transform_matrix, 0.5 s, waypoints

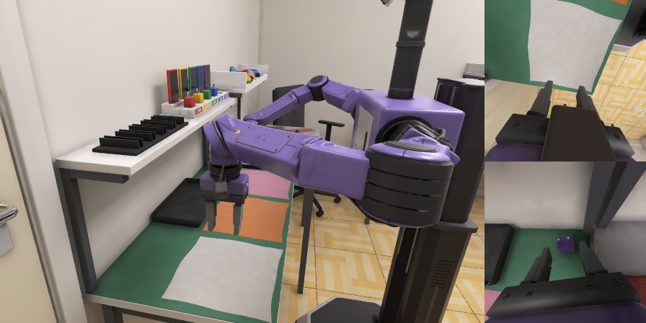R 661 -378 791, 69 14 -71, 20 -98 0, 54. L 454 315 882, 1 0 -100, -100 2 -1, 48. Base. Camera 310 873 1254, 18 -92 -35, -98 -19 2
right matrix: 0.697 0.202 0.688 0.661 0.142 -0.979 0.144 -0.378 0.703 -0.003 -0.711 0.791; gripper: 0.054
left matrix: -0.019 -1.000 0.008 0.454 -1.000 0.019 0.002 0.315 -0.002 -0.008 -1.000 0.882; gripper: 0.048
base: 0.000 0.000 0.000

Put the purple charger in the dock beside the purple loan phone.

right matrix: 0.693 0.194 0.694 0.691 0.133 -0.981 0.141 -0.372 0.709 -0.005 -0.706 0.760; gripper: 0.048
